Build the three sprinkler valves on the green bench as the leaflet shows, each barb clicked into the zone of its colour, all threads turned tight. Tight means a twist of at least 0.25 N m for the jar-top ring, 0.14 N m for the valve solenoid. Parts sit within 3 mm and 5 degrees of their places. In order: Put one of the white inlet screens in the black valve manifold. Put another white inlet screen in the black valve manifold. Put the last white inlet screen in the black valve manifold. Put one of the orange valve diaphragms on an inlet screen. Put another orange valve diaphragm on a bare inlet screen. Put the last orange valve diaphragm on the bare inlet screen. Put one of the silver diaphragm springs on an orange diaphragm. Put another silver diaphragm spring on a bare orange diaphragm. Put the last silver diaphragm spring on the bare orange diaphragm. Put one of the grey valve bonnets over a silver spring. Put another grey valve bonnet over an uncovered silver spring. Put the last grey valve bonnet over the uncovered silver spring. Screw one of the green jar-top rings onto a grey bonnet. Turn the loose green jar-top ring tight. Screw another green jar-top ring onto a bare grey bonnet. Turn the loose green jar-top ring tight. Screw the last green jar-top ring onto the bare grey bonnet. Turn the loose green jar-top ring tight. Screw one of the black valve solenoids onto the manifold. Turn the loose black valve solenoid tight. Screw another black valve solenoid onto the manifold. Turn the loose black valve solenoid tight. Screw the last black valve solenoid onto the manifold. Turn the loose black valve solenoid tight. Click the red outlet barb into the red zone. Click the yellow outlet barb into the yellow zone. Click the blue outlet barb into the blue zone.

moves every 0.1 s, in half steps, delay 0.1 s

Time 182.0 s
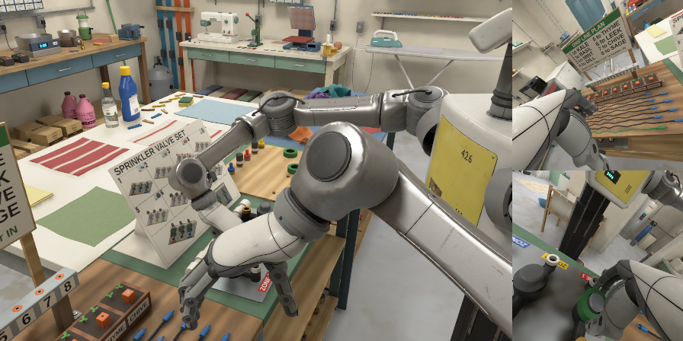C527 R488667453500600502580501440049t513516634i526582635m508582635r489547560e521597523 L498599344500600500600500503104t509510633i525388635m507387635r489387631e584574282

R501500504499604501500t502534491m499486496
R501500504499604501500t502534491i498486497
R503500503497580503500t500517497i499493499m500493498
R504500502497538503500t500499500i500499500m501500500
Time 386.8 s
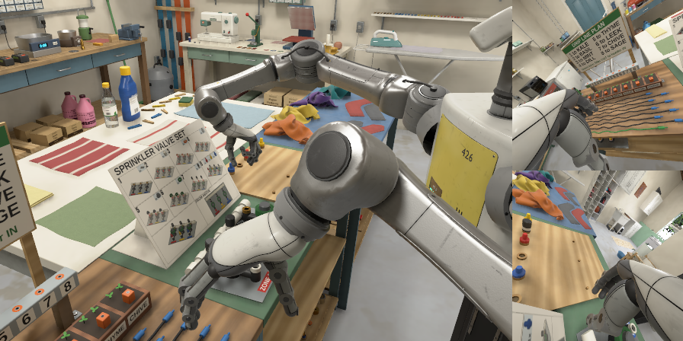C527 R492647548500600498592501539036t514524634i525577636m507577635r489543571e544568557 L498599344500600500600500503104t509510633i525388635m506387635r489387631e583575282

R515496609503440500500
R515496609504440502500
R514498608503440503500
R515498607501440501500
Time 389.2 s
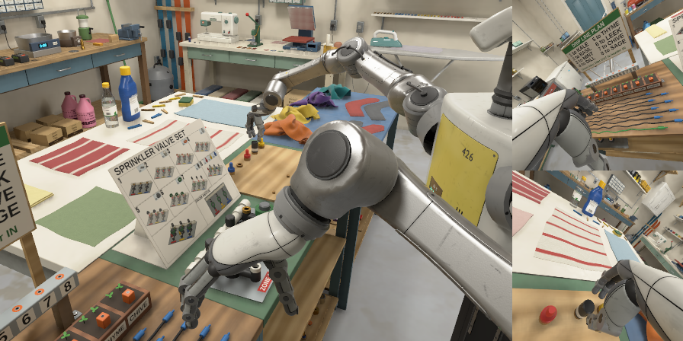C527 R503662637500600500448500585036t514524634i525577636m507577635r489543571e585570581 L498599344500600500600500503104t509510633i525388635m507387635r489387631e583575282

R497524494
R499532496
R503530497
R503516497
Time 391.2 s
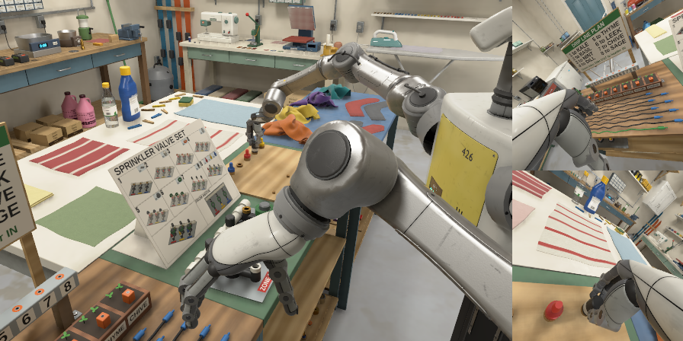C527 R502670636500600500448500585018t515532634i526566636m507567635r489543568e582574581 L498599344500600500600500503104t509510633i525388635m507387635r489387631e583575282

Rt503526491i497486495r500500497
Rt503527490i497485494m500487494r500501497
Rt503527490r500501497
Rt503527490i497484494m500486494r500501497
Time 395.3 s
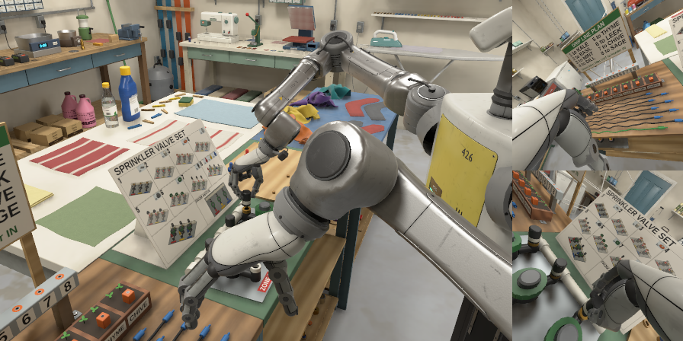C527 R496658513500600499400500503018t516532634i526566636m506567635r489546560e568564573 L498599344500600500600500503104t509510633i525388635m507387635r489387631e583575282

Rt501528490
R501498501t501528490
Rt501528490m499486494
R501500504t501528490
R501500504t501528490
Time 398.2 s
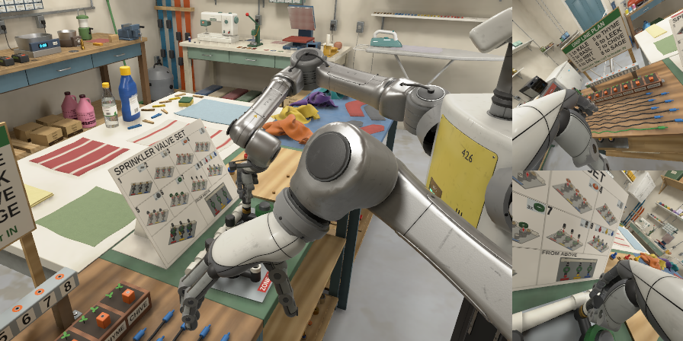C527 R496661514500600499478501598018t516532634i527565636m507567635r489546560e544574558 L498599344500600500600500503104t509510633i525388635m507387635r489387631e583575282

R503500500501602499500t500527490e457510452
R503498500501602499500t500527490e464498457
R503498500501600499500t500527490e474496467
R503498500500600500500t500527490
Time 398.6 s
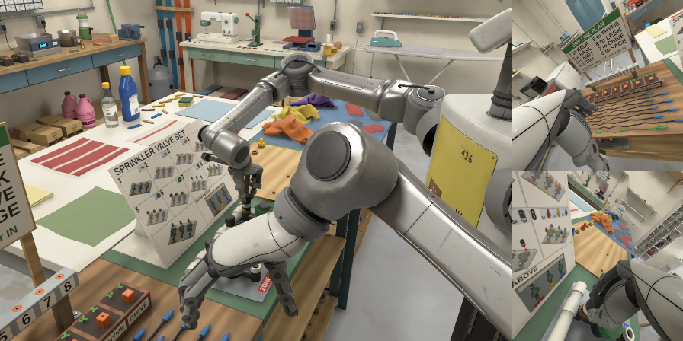C527 R496662514500600499553500585017t516532634i527565636m507567635r489546560e535576549 L498599344500600500600500503104t509510633i525388635m507387635r489387631e583575282

R504498502500600500500t500527490
R504498502499600499500t500527490e505528509
R504500502499600499500t500527490 Le491504503
R503498500500600500500t501527490e522526532
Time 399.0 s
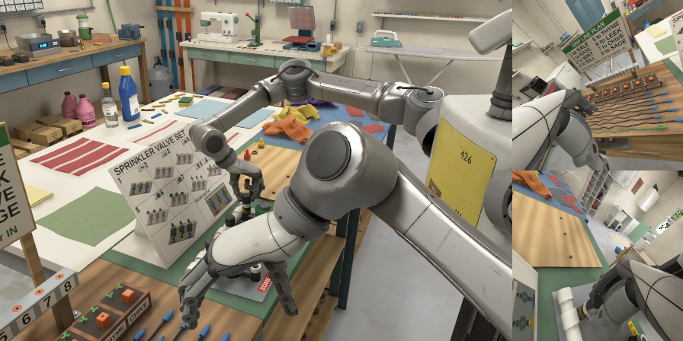C527 R496662515500600499597500523017t516532634i527565636m507567635r489546560e535580549 L498600344500600500600500503104t509510633i525388635m507387635r489387631e583576282

R504500502499598501500t501527490
R504498502499598501500t501527490
R503498500500600500500t501528490
R503500500499600501500t501528490
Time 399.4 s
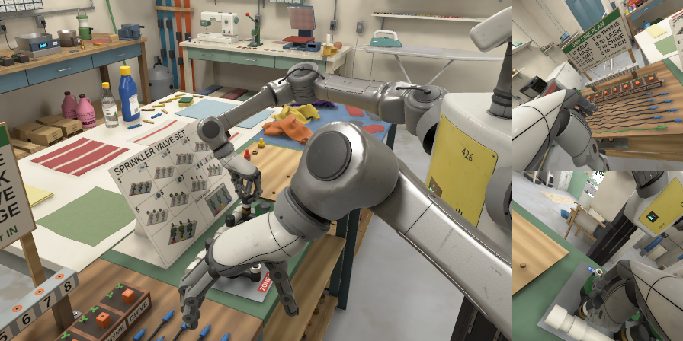C527 R496662515500600500586500449018t516532634i527565636m507567635r489546560e542585557 L498599344500600500600500503104t509510633i525388635m507387635r489387631e583575282

R504500502499600501500t501527490
R504498502499600501500t501527490
R506498500499600501500t501527490
R506500500500600503500t501527490
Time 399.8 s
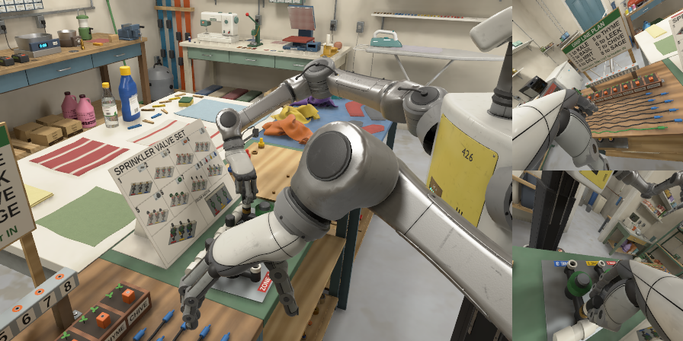C527 R496662514500600501526501404017t516532634i527565636m507567635r489546560e556584569 L498599344500600500600500503104t509510633i525388635m507387635r489387631e583575282

R506500500500598503500t501525492i496485494m499487494
R506498500497570503500t500511497i498493498m500494498
R504498502497530503500t500499500i501500500m501500500
Ri501500500m500501500
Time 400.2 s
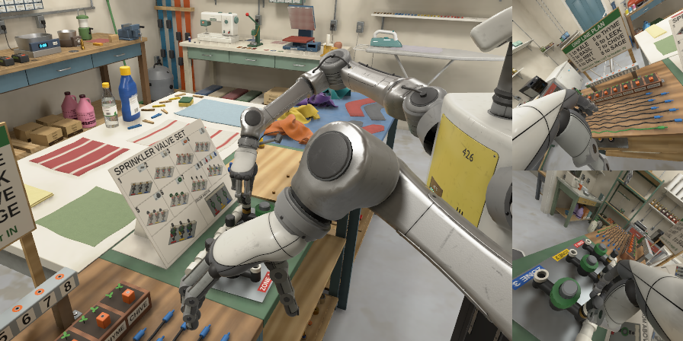C527 R496662514500600500467500406019t515532634i526566636m507568636r489546560e570579576 L498599344500600500600500503104t509510633i525388635m507387635r489387631e583575282

Rt500499500i500501500
R504500499501466501500m500500499
R503500500501422501500t500498500i499501500m500501500
R501500501500398500500t499495500i499506499m500505499r500499502
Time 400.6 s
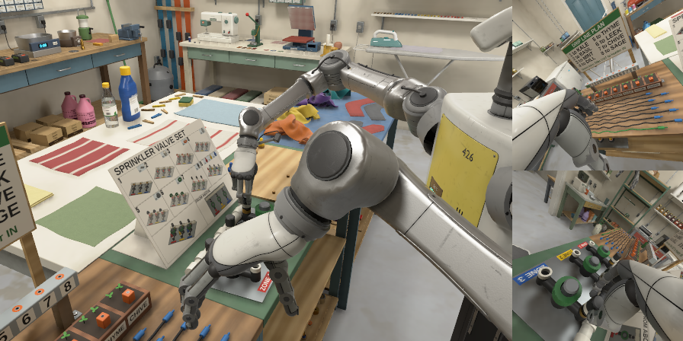C527 R496662514499600500484500401022t515530634i527568636m507570636r489546560e569579576 L498599344500600500600500503104t509510633i525388635m507387635r489387631e583575282

R500500500500392500500t499494500i500509499m500507500r500499505
R501498499501392499500t499497500i499507499r500499507
R503496497503392500500i499503500m500502500r500499506e411508435
R501496499503392500500t500501500m500499500r500499505
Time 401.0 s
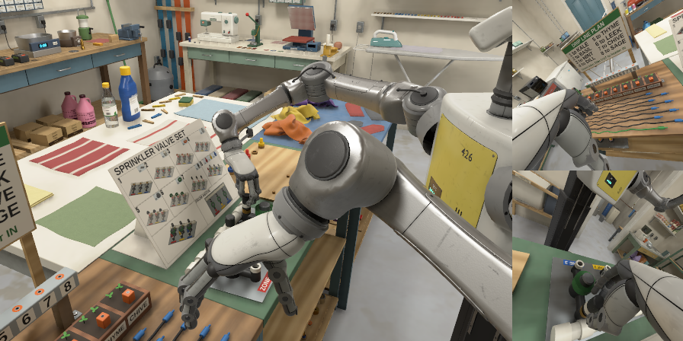C527 R496662515499600498560499420035t514525634i526576635m507577635r489545566e554586567 L498599344500600500600500503104t509510633i525388635m507387635r489387631e583575282

R500496497503392500500r500499504
R500498497504392499500r500499503
R501498499506390500500
R501498499503390500500
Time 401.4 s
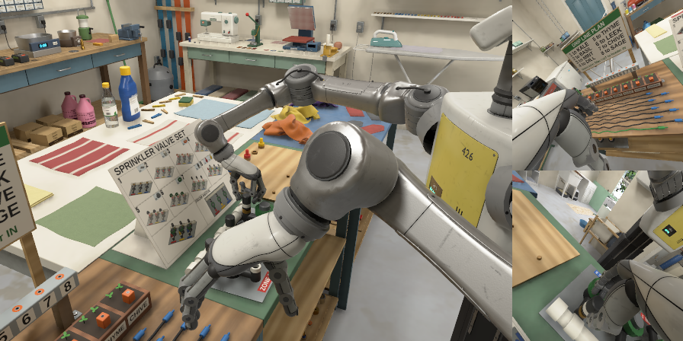C527 R496662514500600498599500489033t515526634i525576635m507575635r489544571e540586555 L498599344500600500600500503104t509510633i525388635m507387635r489387631e583575282

R501496499503392500500
R501496499504392502500e478468471
R501496499504392502500
R500496500503392500500
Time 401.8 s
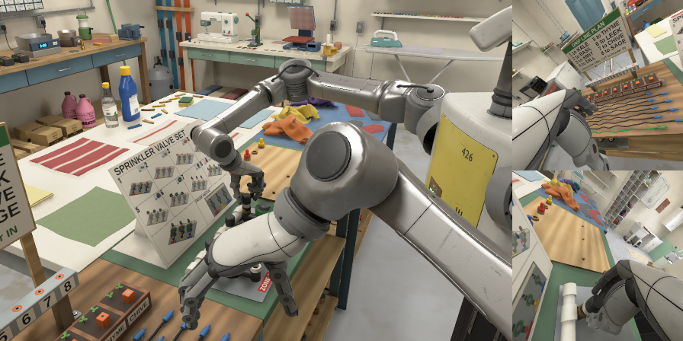C527 R496662514500600498575501566033t515526634i525576635m507575635r489543571e535580548 L498599344500600500600500503104t509510633i525388635m507387635r489387631e583575282

R500496500503392500500
R501498501501392501500e515460513
R503498500501392501500
R503496500501392501500
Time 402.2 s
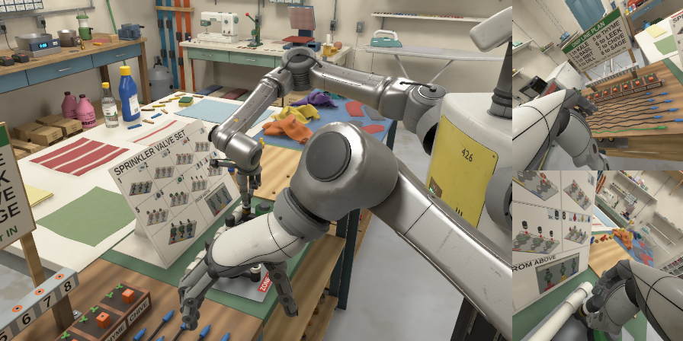C527 R496662514501600500503500600033t515526634i525576635m507575635r489543571e536572550 L498599344500600500600500503104t509510633i525388635m507387635r489387631e583575282

R503496500499392501500t500501500i500499500m500499500
R504498502499392501500t501504500i500496500m500496500
R504498502499392501500t501505500i500495500m500495500e568472551
R501496501499392501500t501505500i500495500m500495500
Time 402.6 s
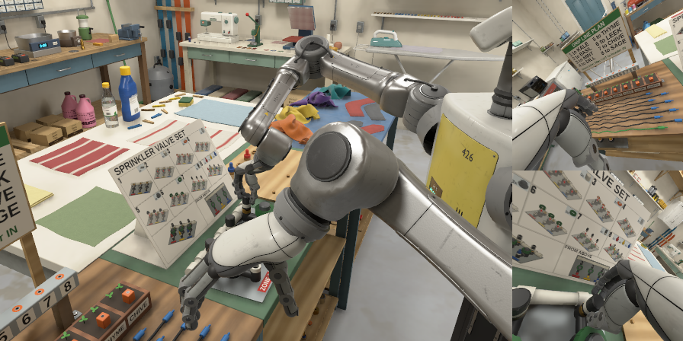C527 R496662514502600501429501571029t515528634i525573635m507573635r489543571e547566559 L498599344500600500600500503104t509510633i525388635m507387635r489387631e583575282

R503496500499392501500t501504500i500495500m500495500
R504496502498424504500t500501500i500495500m500495500
R503496500497468503500t500501499i500499499m500499499
Rt501512496i499493497m500495497r500500499
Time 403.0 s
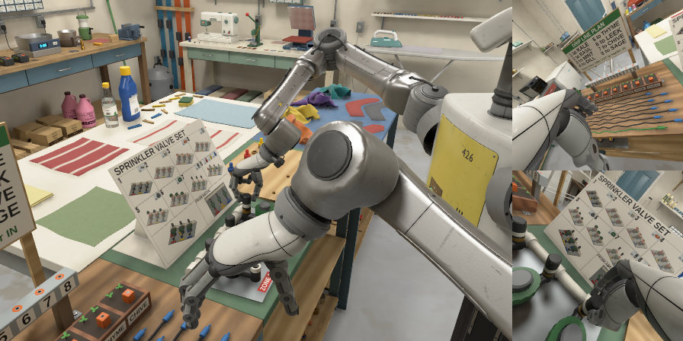C527 R496662515500600502401500515022t515531634i526570636m507568636r489543571e562561569 L498599344500600500600500503104t509510633i525388635m507387635r489387631e583576282

Rt502523492i498489496m499491495r500500497
R504496499499502501500t503528490i498486496m499488495
R503496500499532501500t502527490r500500497e474502484
R501496499500576500500t502525491m500488495r500500497
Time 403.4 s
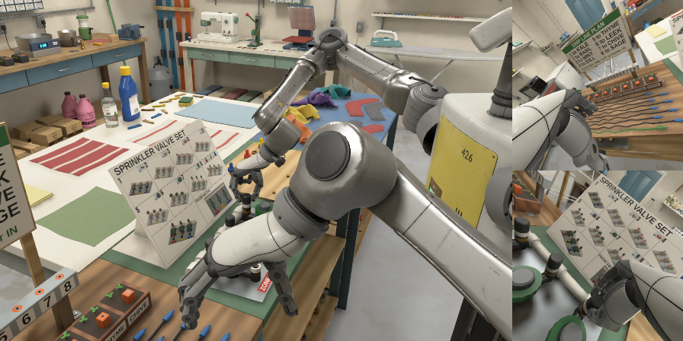C527 R496662515501600500402500517018t516534633i526569635m506568635r489543568e563561570 L498599344500600500600500503104t509510633i525388635m507387635r489387631e583576282

R500496497500600500500t502525491i497485495r500500497
R499498499501608501500t502525491r500500497
R500498500503608500500t502526490r500501497e420524435
R501496499501608499500t502526490i498486495r500501497
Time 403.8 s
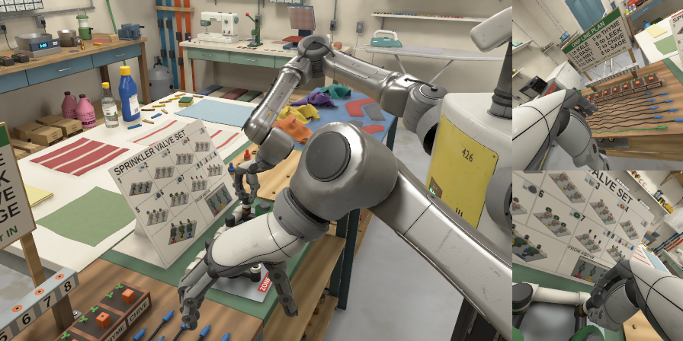C527 R496662514500600499440501580018t516533634i525568635m506567635r489543565e549565561 L498599344500600500600500503104t509510633i525388635m507387635r489387631e583576282

R500496500501608499500t502526490r500501497
R501498501501608499500t502526490r500501498
R501498501501608499500t502526490
R501498501501608499500t502526490r500502499
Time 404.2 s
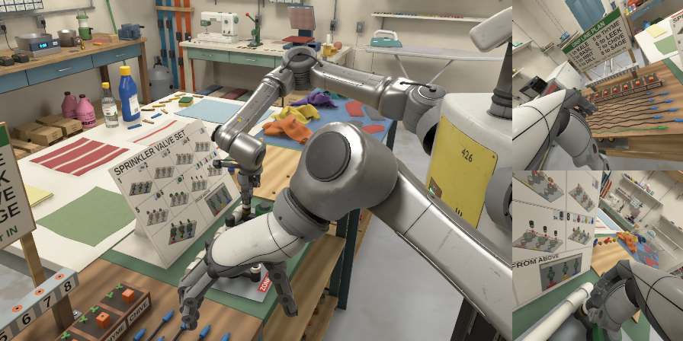C527 R496662514500600499517501599018t516533634i526568635m506567635r489545561e537572550 L498599344500600500600500503104t509510633i525388635m507387635r489387631e583575282

R501496501500606500500t502526490e482532481
R503496503500606500500t502526490e490518490
R503498503500608500500t502526490e499514499
R504498502500608500500t502526490 Le494500503
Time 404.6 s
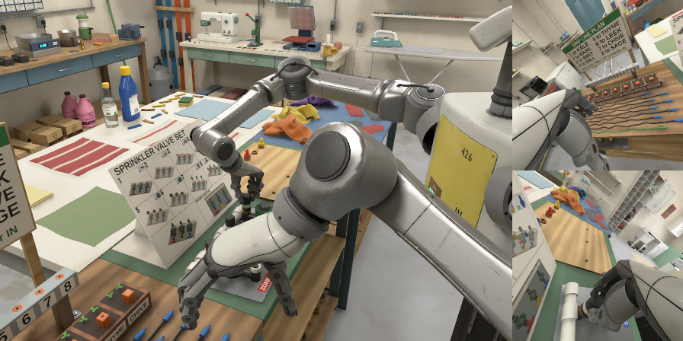C527 R496662514500600500583500555018t516533634i526568635m506567635r489547560e534578547 L498599344500600500600500503104t509510633i525388635m507387635r489387631e583575282

R504496502500608500500t502526490
R504498504499608501500t502526490
R506496503499608501500t502526491m500490496
R504496502497608500500t502527490
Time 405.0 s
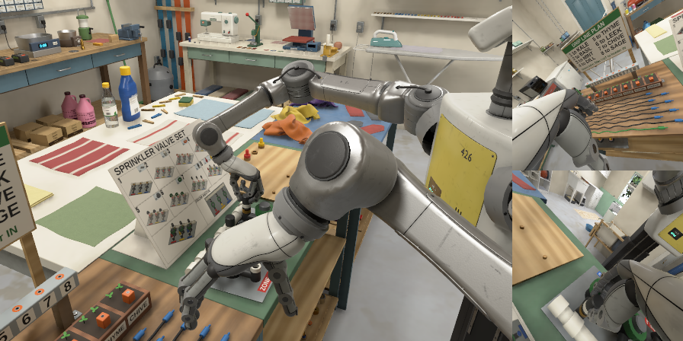C527 R496662514500600501594501467018t516533634i526568635m506567634r489547560e540583555 L498599344500600500600500503104t509510633i525388635m507387635r489387631e584575282

R504498502497608500500t502527490
R507498502499608501500t502527490
R507496502499608501500t502527490
R506496500499608501500t502527490
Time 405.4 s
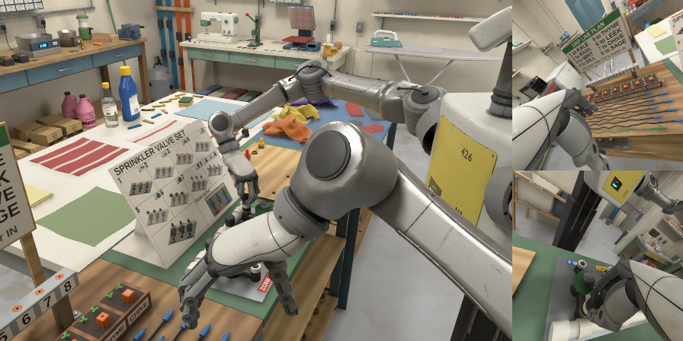C527 R496662514500600501549501413018t516533634i526568635m507567635r489547560e551584565 L498599344500600500600500503104t509510633i525388635m507387635r489387631e584575282

R506498500499608501500t502527490
R506498500497606503500t501524491i498488496m499491496
R506496500497576503500t500511497i499495498m500496498
R504496499499534501500t500499500i499500500m501500500
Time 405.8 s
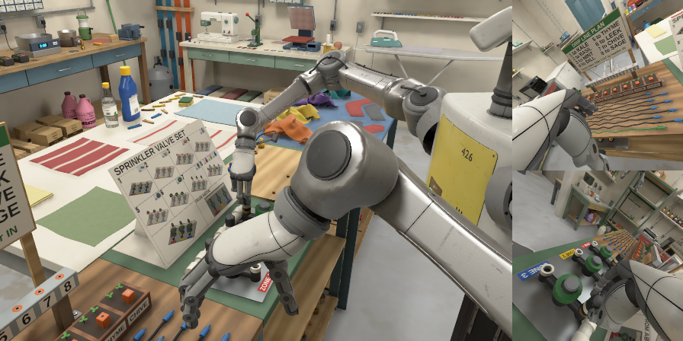C527 R496662515500600501474501404018t516533634i526568635m506567635r489547560e568579575 L498599344500600500600500503104t509510633i525388635m507387635r489387631e583575282

Ri500501500m501500500
R504496499499500501500t500499500m500501500
R506498500499468501500i500501500
R503498500500424500500t500499500i500502500m500502500
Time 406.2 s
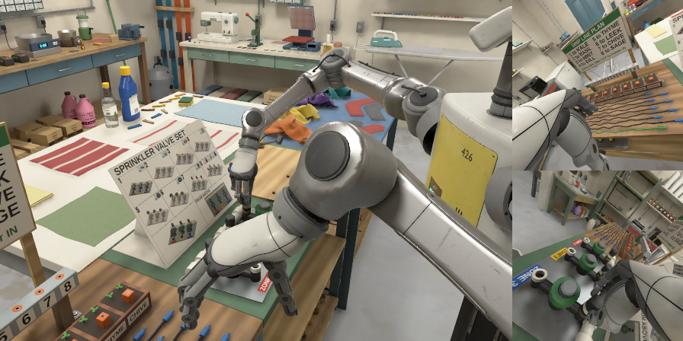C527 R496662515499600501469500405023t515530634i526570635m507569635r489547560e571578577 L498599344500600500600500503104t509510633i525388635m507387635r489387631e583575282

R501500499500398500500t499495500i500505500m500505500r500499502
R499500499500392500500m500506499r500498505
R499498499501392499500t499497500m500505500r500497507
R501496499503392497500m500501500r500498507
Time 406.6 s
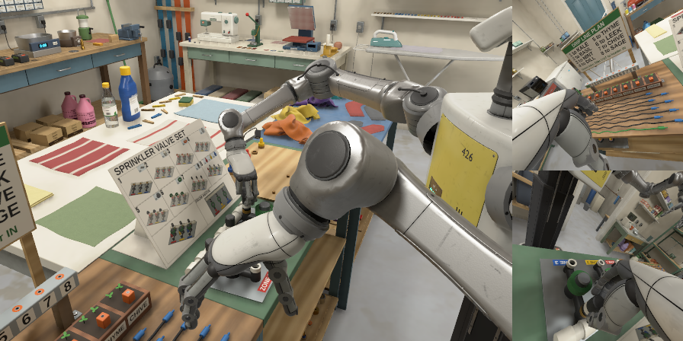C527 R496662515499600499552499415033t515526634i526574635m507576635r489544565e554586567 L498599344500600500600500503104t509510633i525388635m507387635r489387631e583575282

R503496497504392499500r500499506e418500431
R501498499503392500500
R501496499503392500500
R501498499504394499500
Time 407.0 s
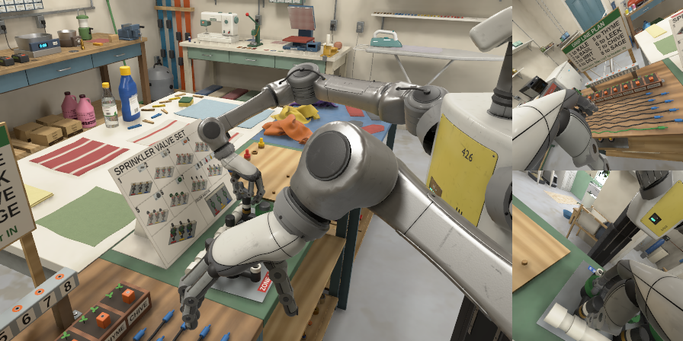C527 R496662514499600498595500470032t515526634i526575635m507575635r489543571e543585557 L498599344500600500600500503104t509510633i525388635m507387635r489387631e583575282

R501498499504392499500
R500498500503392500500
R500496500504392502500
R501496499503394503500e486464480
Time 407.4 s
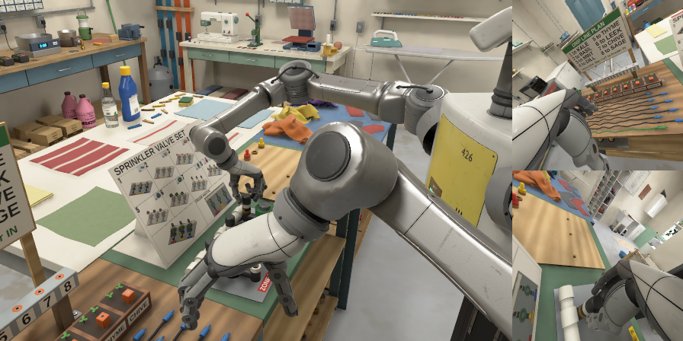C527 R496662514501600498587500549032t515526634i526575635m507575635r489544571e535582549 L498599344500600500600500503104t509510633i525388635m507387635r489387631e583575282

R503498500501394501500
R501498501501392501500
R500496500501392501500
R500496500501392501500
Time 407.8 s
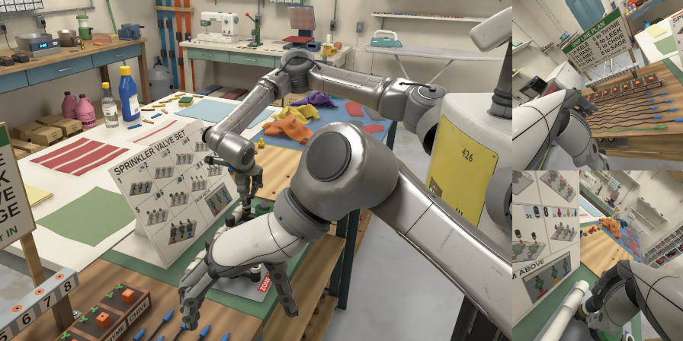C527 R496662514501600499523501597032t515526634i526575635m507575635r489544571e535574548 L498599344500600500600500503104t509510633i525388635m507387635r489387631e583575282

R503498500501392501500e532460528
R504498502501394501500
R503498500499394501500t501504500i500497500m500496500
R501498501499392501500t501505500i500496500
